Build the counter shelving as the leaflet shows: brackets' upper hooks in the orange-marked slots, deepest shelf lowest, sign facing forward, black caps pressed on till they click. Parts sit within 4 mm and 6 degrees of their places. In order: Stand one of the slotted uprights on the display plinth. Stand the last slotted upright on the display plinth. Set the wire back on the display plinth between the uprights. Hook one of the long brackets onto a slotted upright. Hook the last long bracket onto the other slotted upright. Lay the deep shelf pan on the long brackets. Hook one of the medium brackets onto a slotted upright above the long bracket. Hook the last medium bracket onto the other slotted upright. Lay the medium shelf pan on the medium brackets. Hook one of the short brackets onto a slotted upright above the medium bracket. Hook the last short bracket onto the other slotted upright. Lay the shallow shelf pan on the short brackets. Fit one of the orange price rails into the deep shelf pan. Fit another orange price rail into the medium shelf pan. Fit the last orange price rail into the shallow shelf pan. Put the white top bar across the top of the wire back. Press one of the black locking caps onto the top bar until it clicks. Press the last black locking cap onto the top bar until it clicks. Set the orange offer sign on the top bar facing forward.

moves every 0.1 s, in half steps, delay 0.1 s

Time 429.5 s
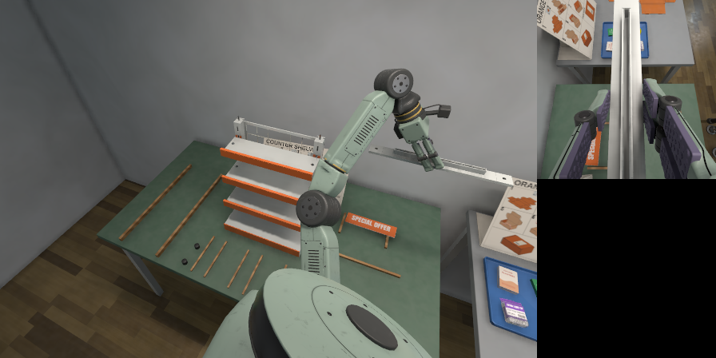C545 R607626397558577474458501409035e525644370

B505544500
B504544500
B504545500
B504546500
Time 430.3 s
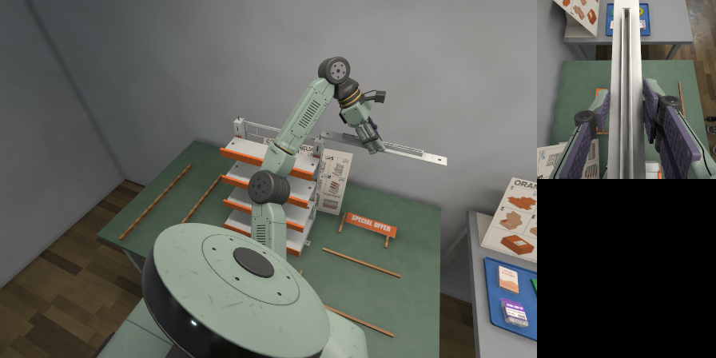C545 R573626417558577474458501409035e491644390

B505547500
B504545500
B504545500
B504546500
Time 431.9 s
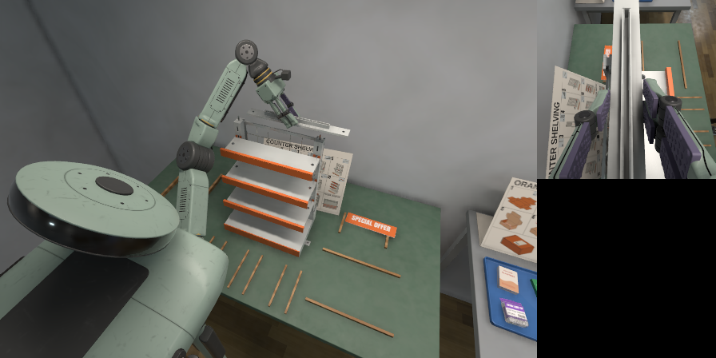C545 R516626452558577474458501409035e434644424

B502521500
B502519500
B502516500
B501512500
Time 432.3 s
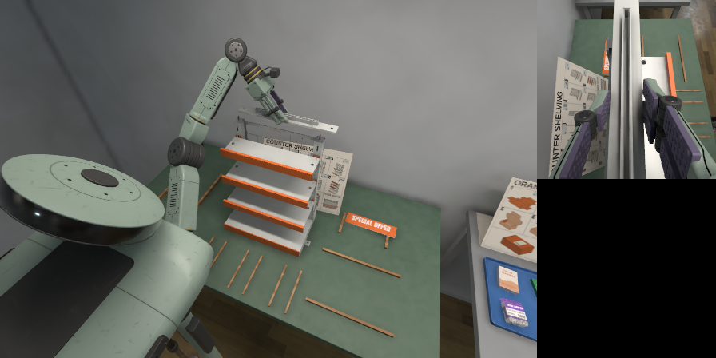C545 R508626456558577474458501409035e427644428

B501510500
B501507500
B500504500
hold
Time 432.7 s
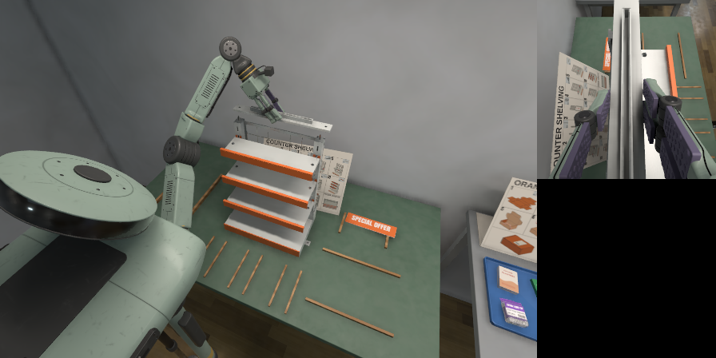C545 R504626458558577474458501409035e424644430

hold
hold
hold
hold
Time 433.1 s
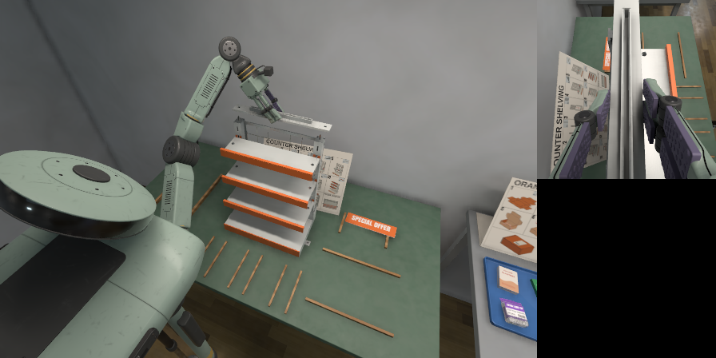C545 R504626458558577474458501409035e424644430

hold
R491514502
R484530504
R482538512
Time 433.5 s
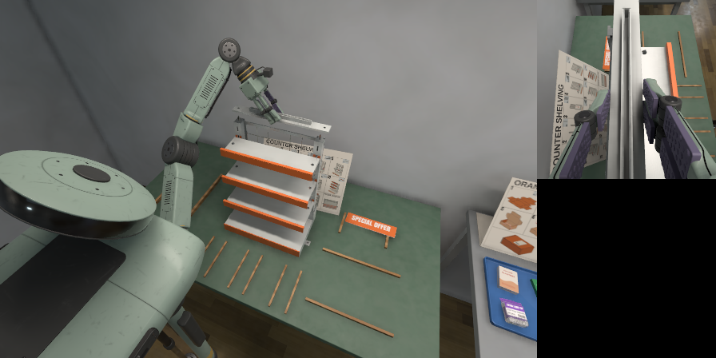C545 R503629459558577474458501409035e421647431

R489536518
R500524523
R506512523
R504502514
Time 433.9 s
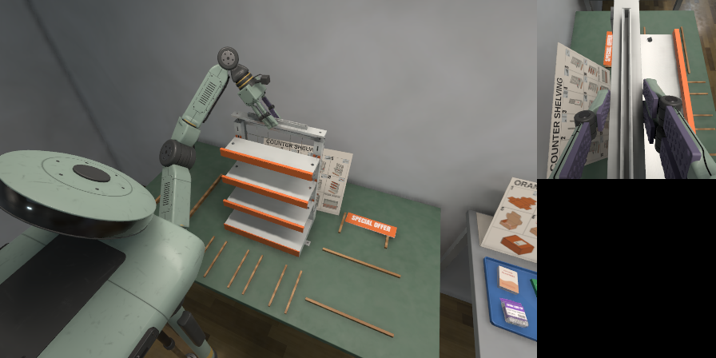C545 R502634463558577473458500409035e420650433

hold
R500498500
hold
R499500502
R499504504
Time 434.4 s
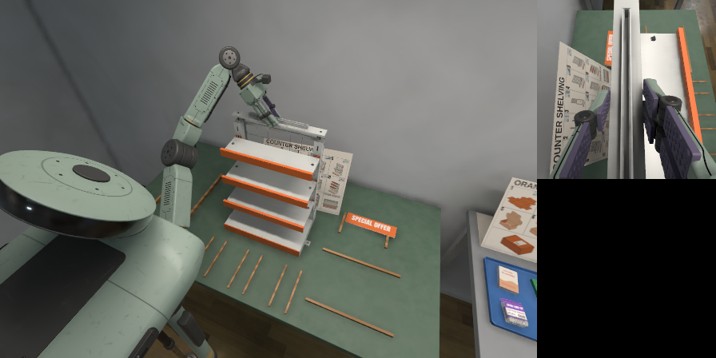C545 R503635463558577474458501409035e421650433

R501508504499498498500
R501510502
R498508501
R498508499
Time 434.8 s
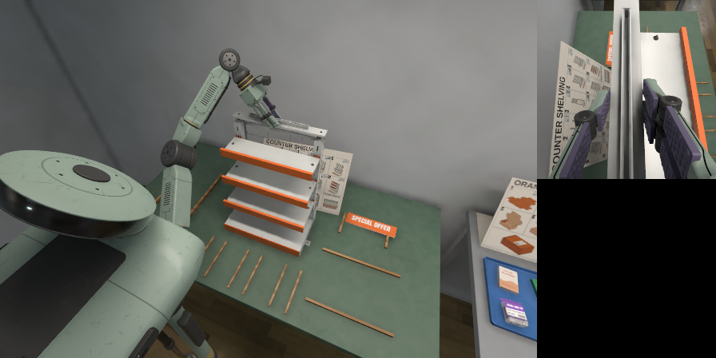C545 R503637464559576474459501409035e419652434

R500510500
R500516500
R500518500
R499516502502500501500
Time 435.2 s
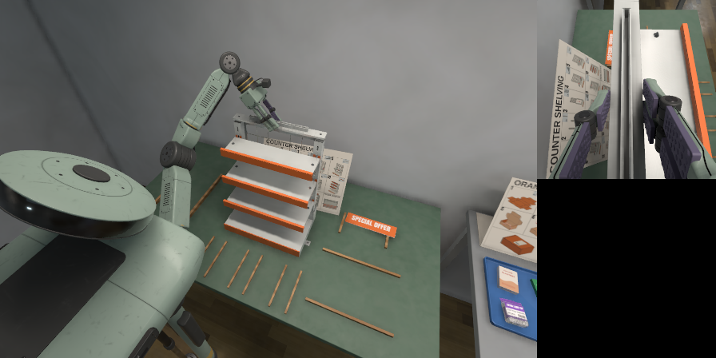C545 R503639464559576474459501409035e417654435

R499510502
R500506500
R502504501501500498500
hold
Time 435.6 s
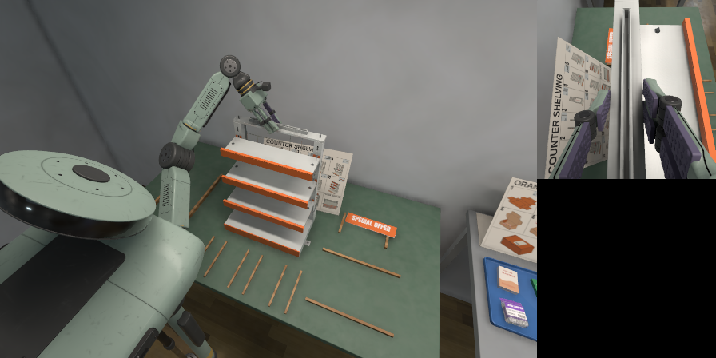C545 R503641464559576474459501409035e417655435

hold
R501504502500500500514
hold
hold
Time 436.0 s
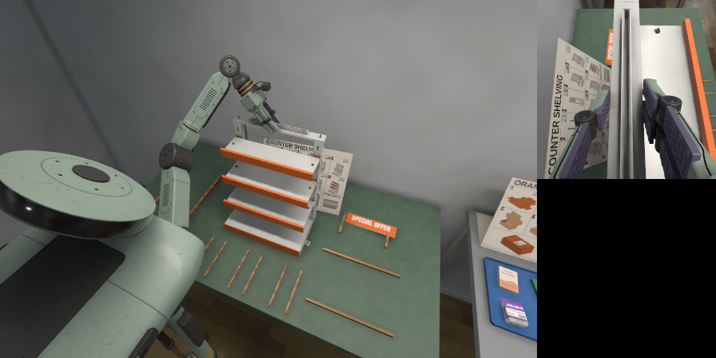C545 R503641464559576474459501409038e417655435

hold
hold
hold
R498498499
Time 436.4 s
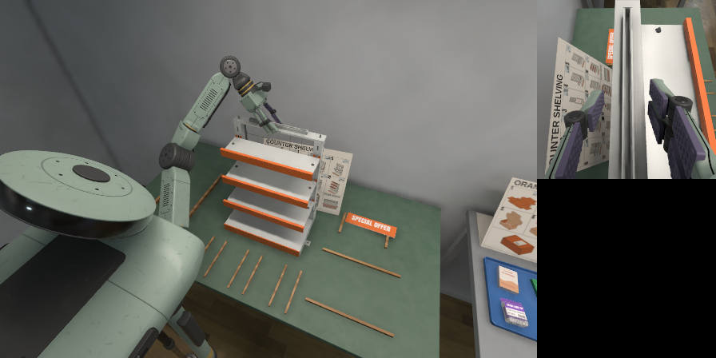C545 R503641464560576474459501409050e417656435

R489488503
R481476507
R479472509
R481476507
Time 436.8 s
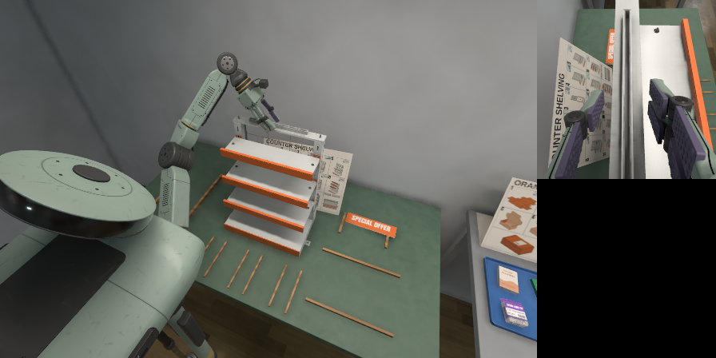C545 R500638465560576474459501409050e417653434

R488486505
hold
hold
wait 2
R500494484503500490490
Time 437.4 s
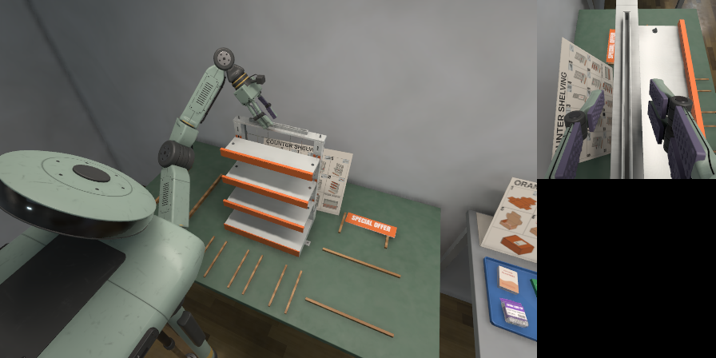C545 R498636466560576474459501409050e417651433

R498490464506502479500
R492486442509504467500
R489484422513504460500
R482492401517506455500
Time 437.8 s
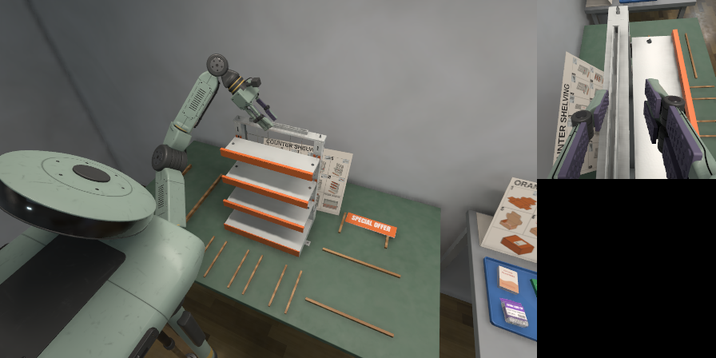C545 R498634457571566477459513410040e403662435

R474506385519506455500
R466532386521506469500
R461560395521504483500
R457588417520502503500
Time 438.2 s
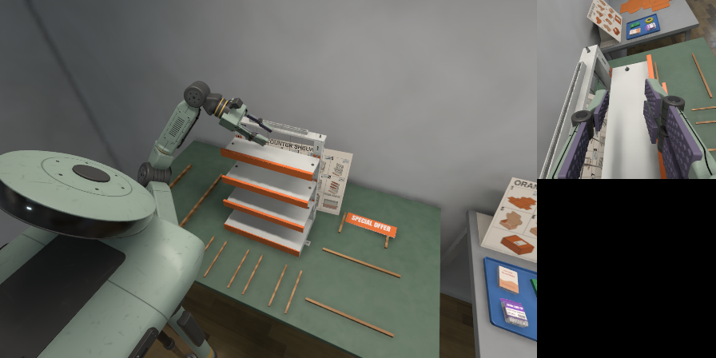C545 R492637435586549484463537415040e384681432

R455608438519500522500
R456620456514496537500
R456624471512494545500
R455626483511494551500
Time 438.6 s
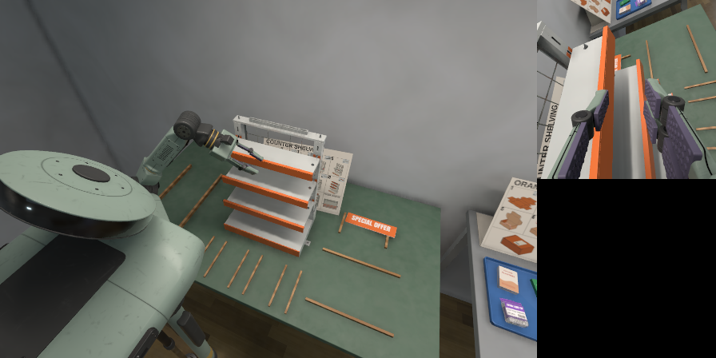C545 R483660423576564493458541419040e373686426

R453622489509498550500
R446622491503502547500
R441618490501508540500
R432614491497516534500
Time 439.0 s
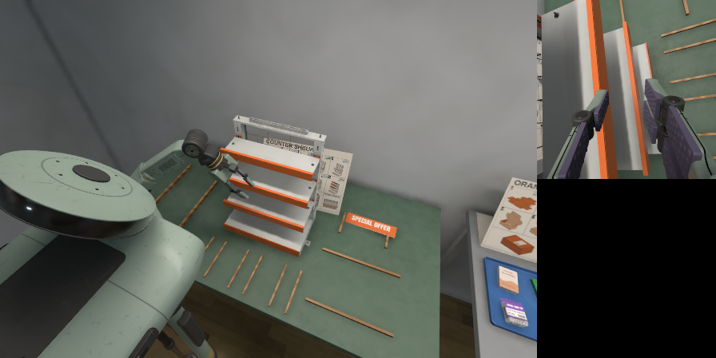C545 R473686420551586497447529420040e368688422

R427608492494520529500e460540464
R422606490489526524500e445528445
R416604489484532518500e436518432
R412598490478538511500e440514427
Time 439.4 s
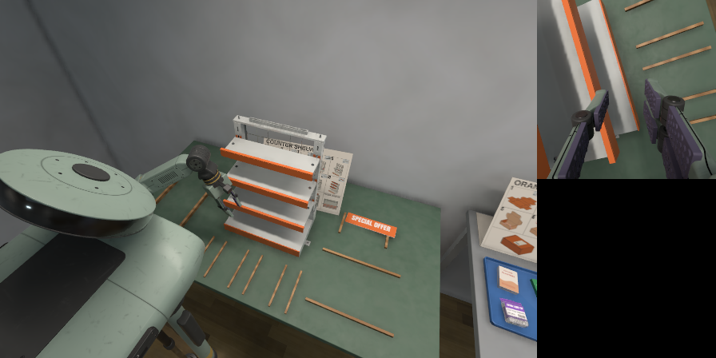C545 R457709418533593485430513430040e357696411

R409590491476540506500e444500426
R407584492473542501500e451486430
R403580491469546498500e464474444
R407572492468546495500e479460465
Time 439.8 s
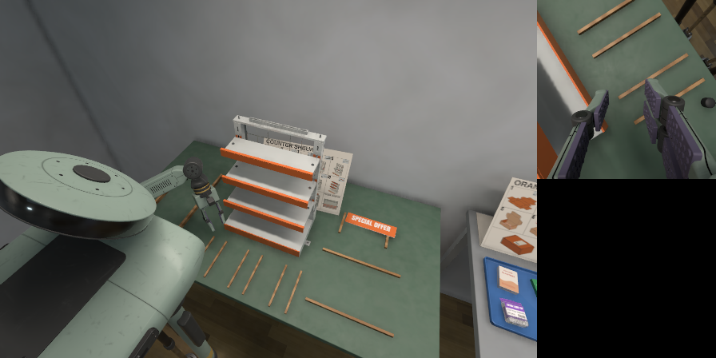C545 R438728417523589460412501452040e347695397

R413564492469544493500e488458482
R429548494473536492500e499460498
R447534497479528494500e504468507
R459526499485524496500e510472515
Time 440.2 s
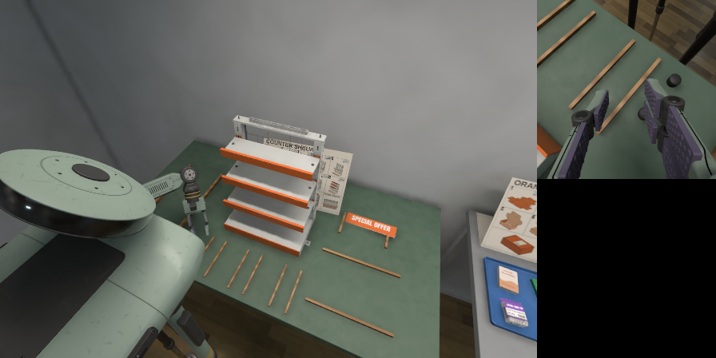C545 R421741415513576436402499479040e345688395

R467520499488520497500e510476515
R479512500492512498500e504480507
R492504500e501494502
hold
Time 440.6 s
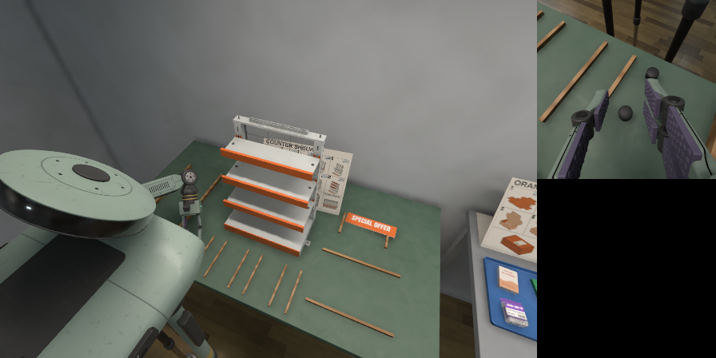C545 R415744415507570429401500490040e347684397

hold
R502522501e506490508
R504542499502500501500e507484510
R504550501e506496510
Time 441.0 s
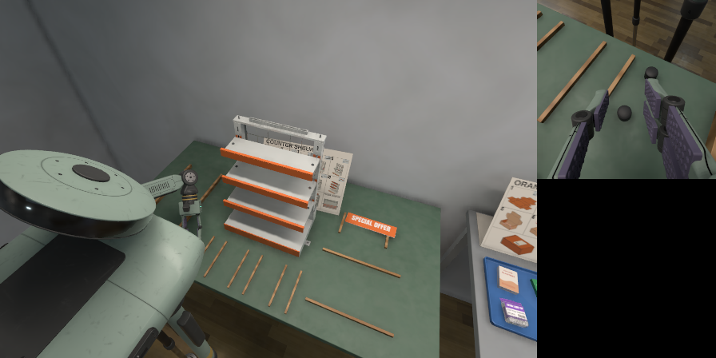C545 R415747415507571429400500490040e347683398

R504544501502498501500
R502536501
R500528500
R500516500
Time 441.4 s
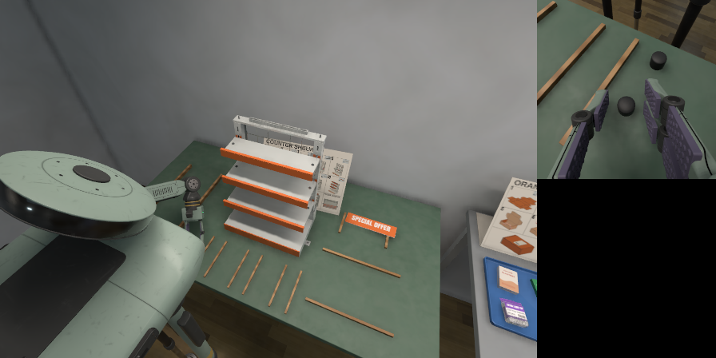C545 R416756415507571430401500489040e348686399

hold
hold
R500500500500500500470
hold
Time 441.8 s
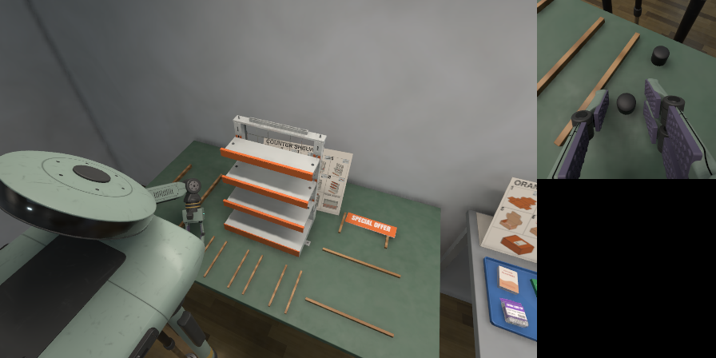C545 R416757415507571430401500489039e348686399

hold
hold
hold
hold
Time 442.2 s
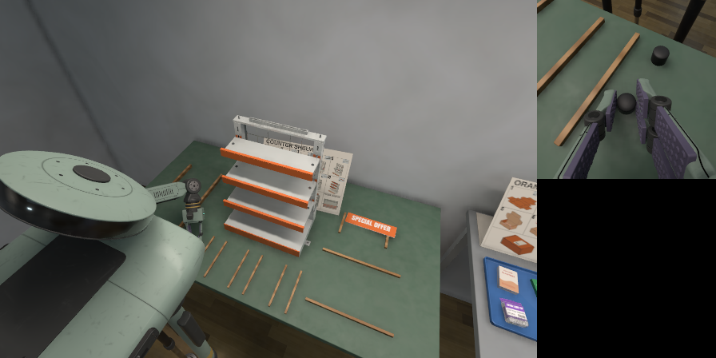C545 R416757415507571430401500489021e348686399

hold
hold
R500498500
R500486500
R500472500
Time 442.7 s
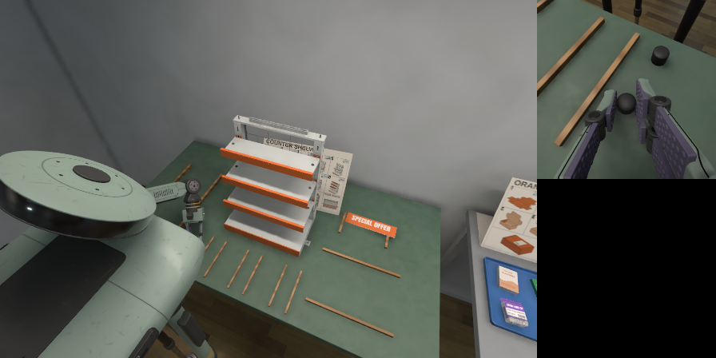C545 R416757415507571430401500489021e348686399

R500458500
R500450500
R500456500
R500466500
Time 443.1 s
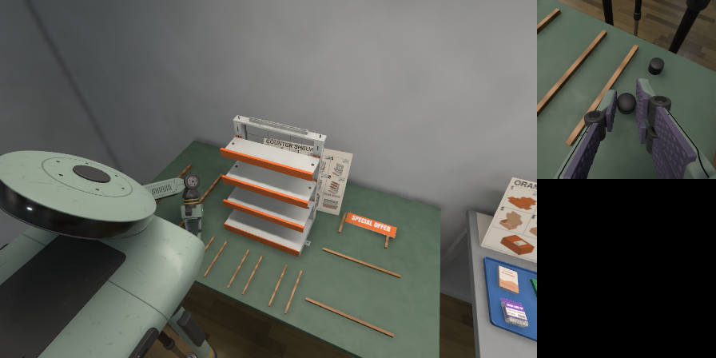C545 R416748415507571430401500490021e347681398

R501482498
hold
R500500500
hold
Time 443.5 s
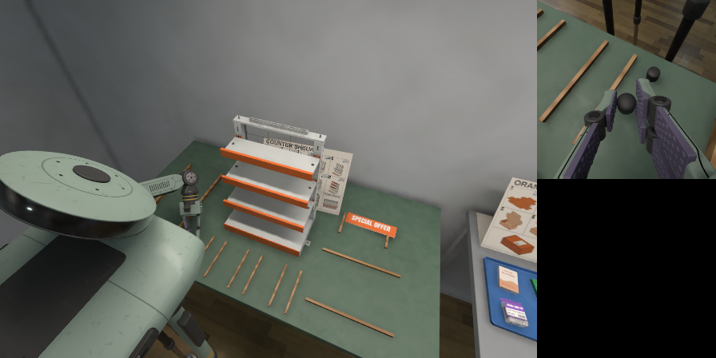C545 R416745415507571430401500489021e347680397

R499498502
R499484504505494505500
R499466510509488513500
R500446516512480518500e506436487
R500428523514472523500
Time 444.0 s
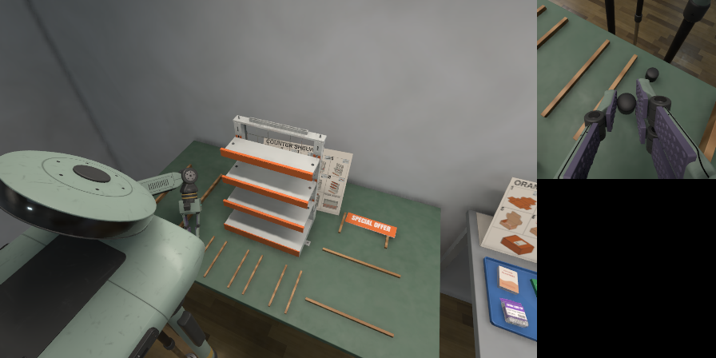C545 R416740416507574434402494484021e348672396

R504410530521464529500
R509400534524458534500e518416474
R518396538526454534500e514452487
R525394544530450535500e510484503
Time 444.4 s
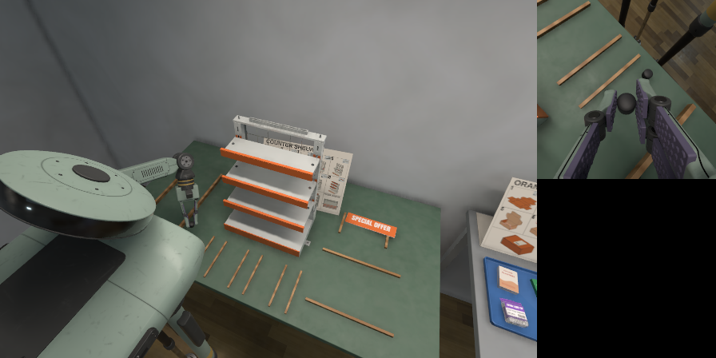C545 R417720423505585448413478456021e351656391

R536400548530448533500e514494523
R549408549533448530500e527490539
R564418553534448526500e537490554
R570424555536446520500e546486557
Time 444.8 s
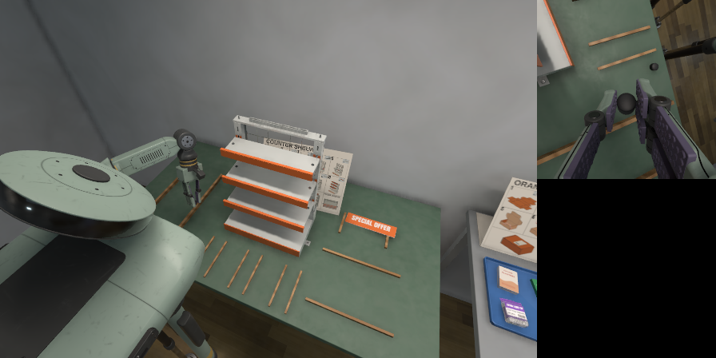C545 R426700432499596471441476423021e356654398

R566420554537442510500e541484545
R550412545536442498500e526484520
R516402533531446480500e490504491
R487398523524450465500e465514463
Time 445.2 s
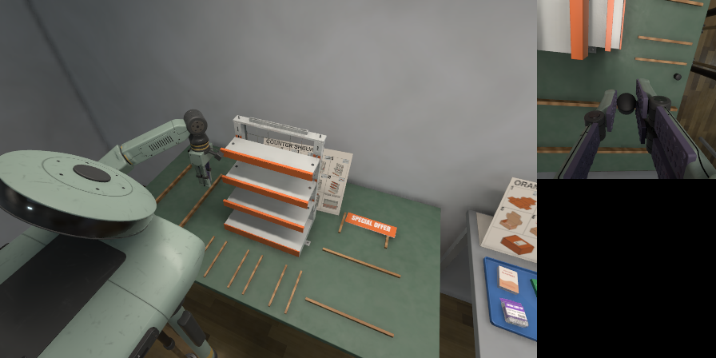C545 R438682443502600496479496402021e361651402

R490398528517454455500e464512459
R512400539514458452500
R537406552511460455500e503498505
R555410561509460459500e520502533
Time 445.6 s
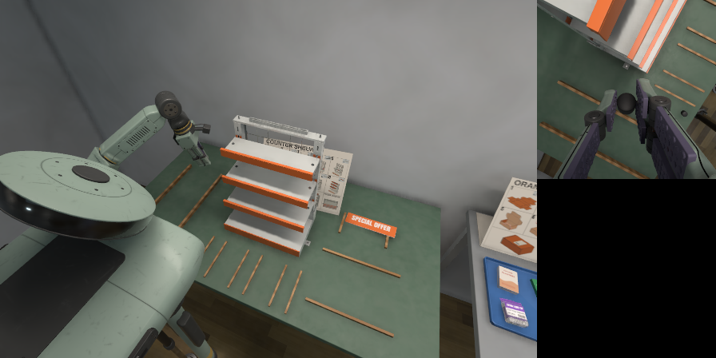C545 R438660449531594513513509401021e357651397

R566418567508464463500e531492538
R572424568508466465500e540492542
R576426569507466467500e547494548
R575432567506468471500e554502559
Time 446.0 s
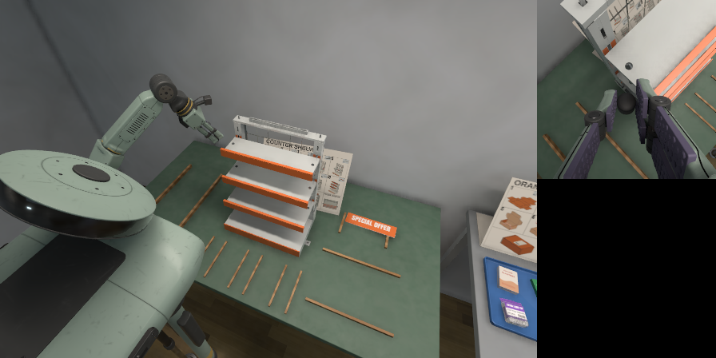C545 R452643462549583528540507409021e366649407

R572438562506470473500e555502555
R561452555505476476500e550506550
R541476545504486487500e538508536
R525496538502494494500
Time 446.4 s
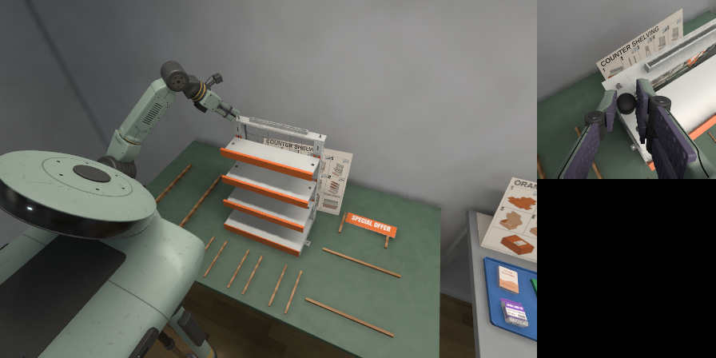C545 R466631474556573540558500418021e377650417

R510506524
hold
hold
hold
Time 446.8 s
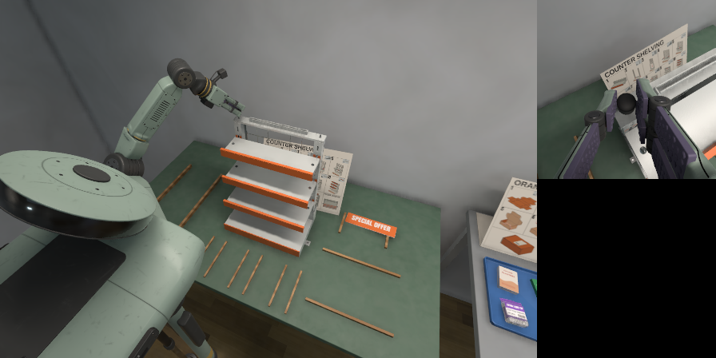C545 R468631478556572541559500419021e378650418

R500506500
R498512499
R498516499
R500516500
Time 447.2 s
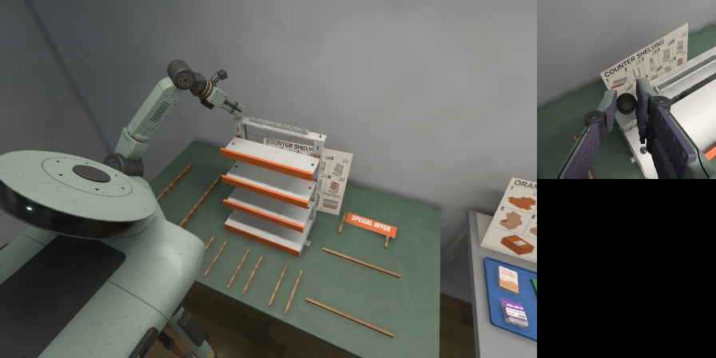C545 R467633478556572541559500419021e377651418

R500516500
R500516500
R500516500
R500518500
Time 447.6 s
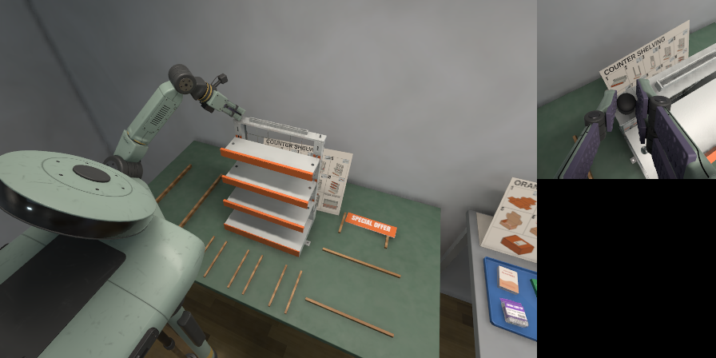C545 R468636478556572541559500419021e375653418

hold
R499516502497502503500
R499510502
R499502502
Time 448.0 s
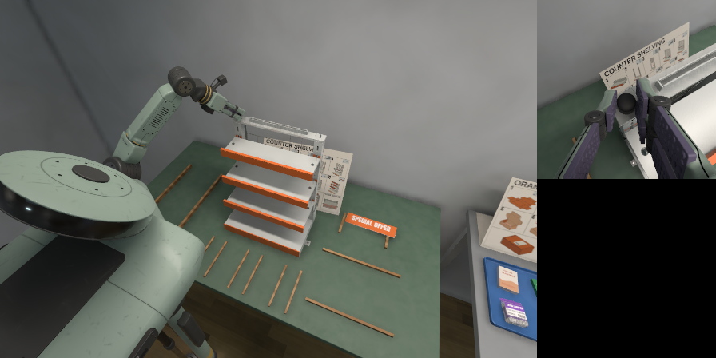C545 R468636478557571542558500419021e375654418

R500498500
R500496500
hold
hold
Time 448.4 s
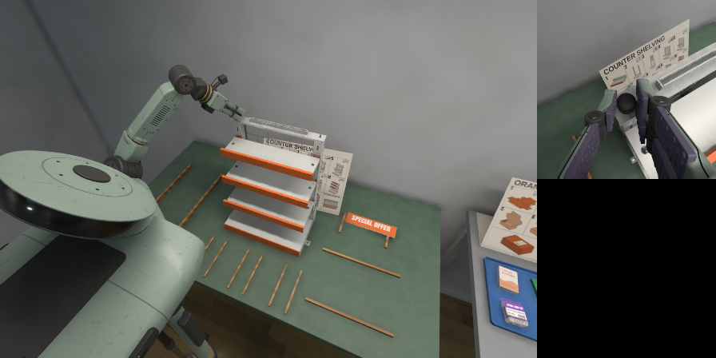C545 R468636478556572540558500419021e376653418

R500498500500500500500
R500500500501500502515
R500502500
hold
R499502502500500500500
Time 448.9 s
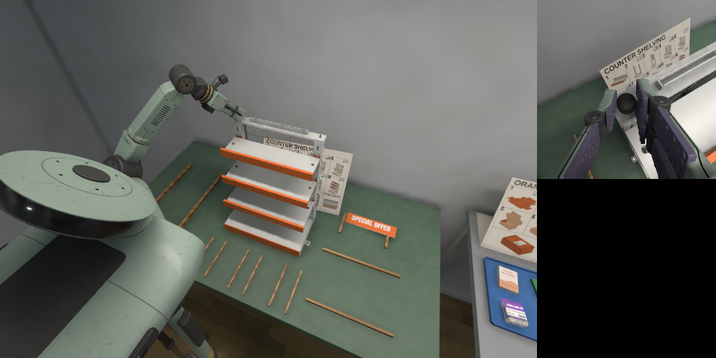C545 R468636478556572541559501419021e376652418

hold
R500500500
hold
hold
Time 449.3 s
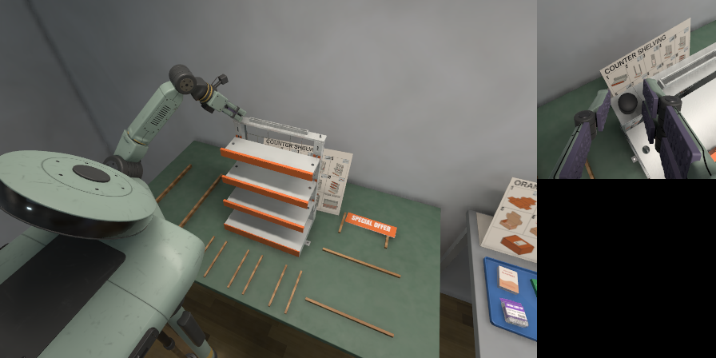C545 R468636478556572541559501419036e376652418

R499498498
R491488493
R483478487
R480474484
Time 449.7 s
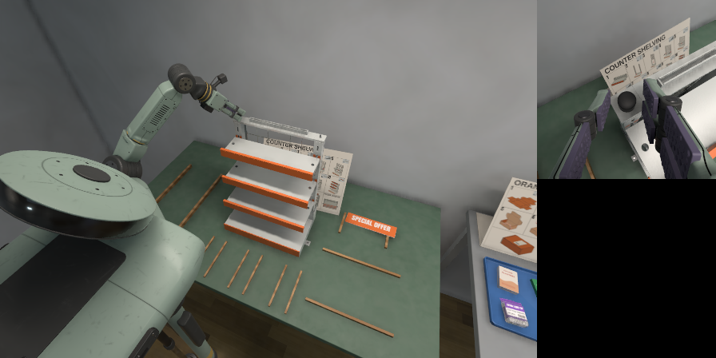C545 R466634477555572541559501419036e376651417

R483478487
R490486493
hold
R500500500
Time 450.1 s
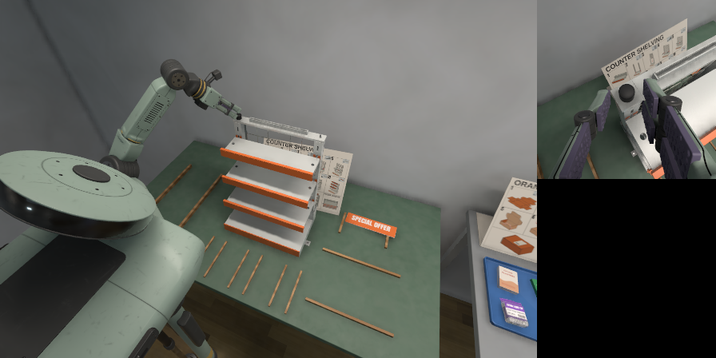C545 R463631475556572541559501419036e375650416

hold
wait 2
R479500500500500500504
R454500500
R426500498
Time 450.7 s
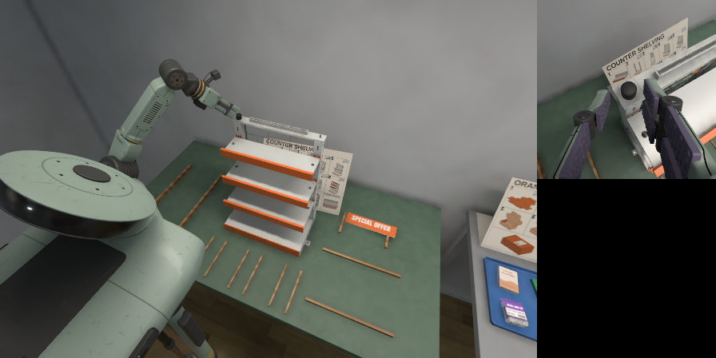C545 R459631475555572541559501419040e373651415

R412500496
R411500498
R418500498
R436500499
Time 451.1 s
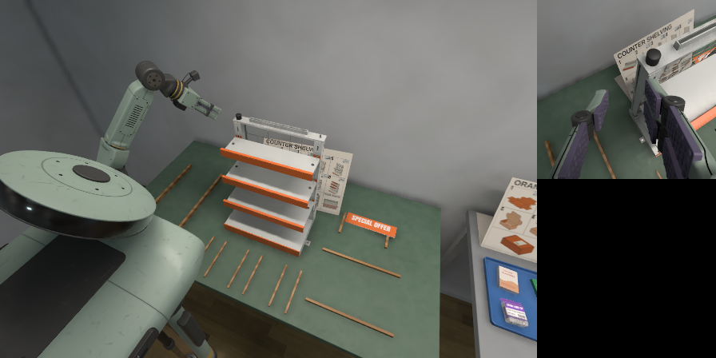C545 R441631474556572541559501419040e364656409

R459500499
R479500500
hold
hold
